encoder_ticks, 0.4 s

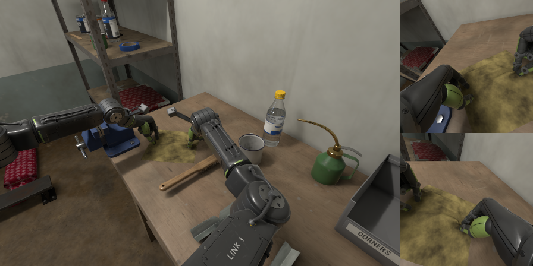R joints 68 33 -62 70 58 -58 46, 671 -173 15, 2 33 -94, 99 -10 -2, 0, tips 16 38 126, 17 51 126, 7 45 63, -10 42 56, -22 42 51. L joints 85 7 -92 50 73 -47 51, 680 -27 21, -4 -30 -95, -100 8 2, 6, tips 15 -32 125, 16 -62 126, 6 -43 72, -10 -39 63, -21 -39 58. Torso joints 384. Camera 59 -308 529, 79 13 -60, 13 -99 -4
2824,2419,1339,2840,2705,1387,2566,0,16,38,126,17,51,126,7,45,63,-10,42,56,-22,42,51,3013,2129,1005,2616,2884,1510,2625,6,15,-32,125,16,-62,126,6,-43,72,-10,-39,63,-21,-39,58,384

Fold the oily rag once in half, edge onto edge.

2819,2416,1337,2836,2702,1393,2566,0,17,63,116,20,30,116,7,45,62,-10,43,56,-21,41,51,2999,2127,1003,2608,2873,1523,2634,14,15,-27,124,15,-67,125,6,-43,74,-10,-40,66,-21,-39,60,383
